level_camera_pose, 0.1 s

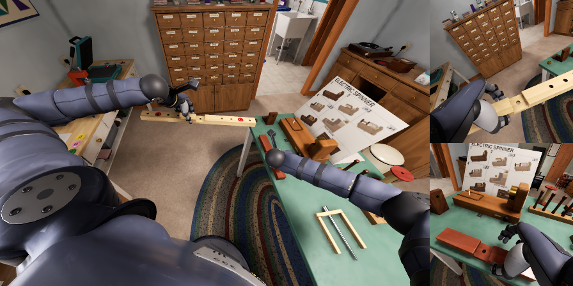R 309 600 403, -6 89 45, 99 0 13, 52, tips 15 13 124, 23 80 125, 6 80 125, -10 40 66, -22 39 60. L -100 388 462, 26 97 0, 4 -1 -100, 29, tips 14 -24 124, 23 -68 125, 6 -68 125, -10 -43 56, -22 -42 51. Base. Head 28 50. Camera 654, 0 77 64, 100 0 0
R577650351494589545599500513052t500500500i500500500m500500500r500500500l500500500 L475597365526597500504499400029t500500500i500500500m500500500r500500500l500500500 B500500500 E500500

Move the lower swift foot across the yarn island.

R577655351494589545599500513052l501500500 L475597365526597500504499400014t506456480i498525490m498521490
